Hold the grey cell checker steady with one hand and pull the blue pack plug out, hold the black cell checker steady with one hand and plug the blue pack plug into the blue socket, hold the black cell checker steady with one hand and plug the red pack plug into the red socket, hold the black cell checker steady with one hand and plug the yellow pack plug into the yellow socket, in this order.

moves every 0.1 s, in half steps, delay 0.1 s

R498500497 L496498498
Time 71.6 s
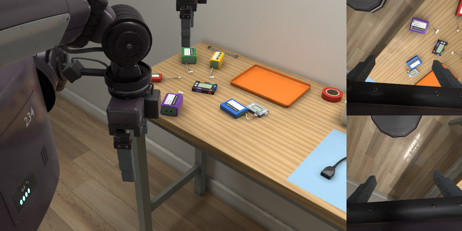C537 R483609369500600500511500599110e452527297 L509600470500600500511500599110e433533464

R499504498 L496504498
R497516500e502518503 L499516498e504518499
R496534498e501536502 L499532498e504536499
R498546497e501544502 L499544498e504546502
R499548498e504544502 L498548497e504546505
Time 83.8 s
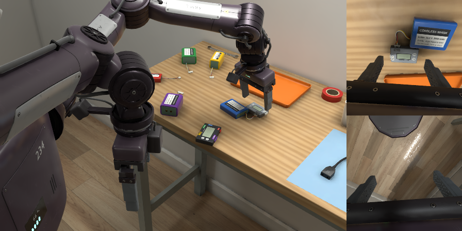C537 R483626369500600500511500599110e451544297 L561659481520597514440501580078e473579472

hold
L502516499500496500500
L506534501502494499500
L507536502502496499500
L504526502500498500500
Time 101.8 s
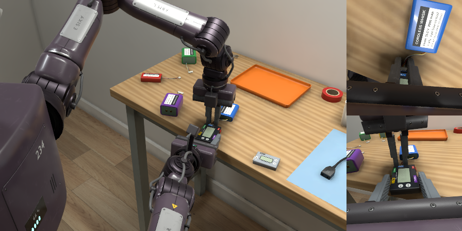C537 R522665451541520589591500458053e486641314 L527667466500600501594500465012e457572477

R499498506
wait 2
L494500492
hold
R499498506 L493500488
R500498507
R502498509 L493500483
R502498509500500500500 L491500482
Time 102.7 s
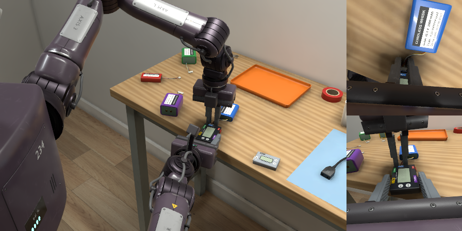C537 R523665451541520589591500458053e486640314 L527667466500600501594500465012e457572477

R501498512 L490500480
L491502482494500502500
hold
R501498512 L491500482494502502500
hold
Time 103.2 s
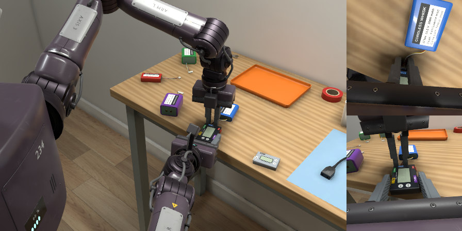C537 R523665451541521589591500458053e486640314 L527667465501600502594500466012e456572478

hold
L493500483
R502498509 L494500485
R500498507 L494500489
R499498506 L496500495
R498498501 L497498500
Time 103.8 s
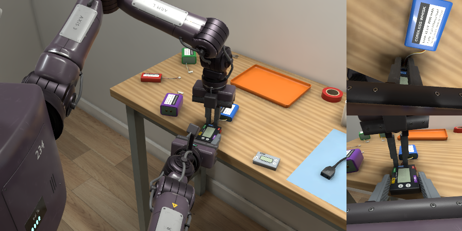C537 R523665451541521589591500458053e486640314 L527667465500600501594500465012e457572478

R497498500 L500498503500500500500
L500498503
hold
L497498500
L498498497
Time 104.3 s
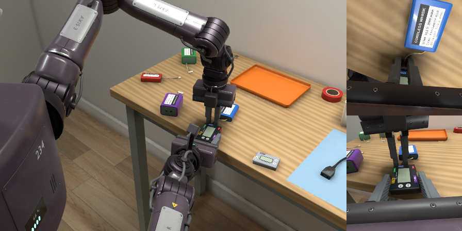C537 R523665452541521589591500458053e486640314 L527667465500600500594500465012e457572478

L496498495
L496498495
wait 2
L498498497500500500510
L498498497500500500507
hold
